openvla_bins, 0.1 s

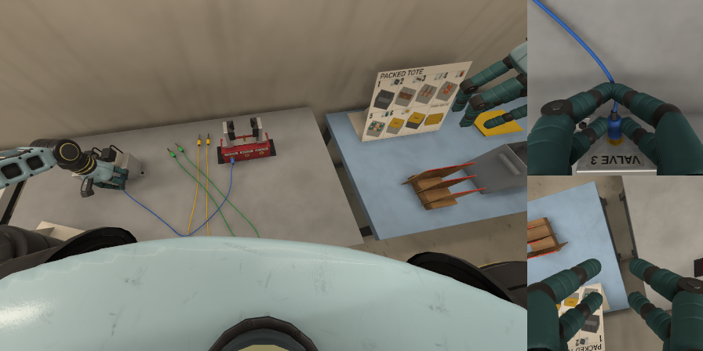R 383 -112 318, 0 43 90, -100 -7 3, 24, tips 19 -20 131, 19 20 131, -19 20 131, -19 -20 131. L -533 27 658, 0 40 92, -99 13 -6, 0, tips 18 2 131, 19 -7 133, -19 -13 130, -19 12 130. Base. Camera 1508, 0 -43 -90

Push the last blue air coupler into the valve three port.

128 128 128 128 128 128 56 128 128 128 128 128 128 128 128 128 128 128 128 128 127 123 128 128 128 16 128 139 131 128 114 134 128 117 133 128 139 133 128 128 128
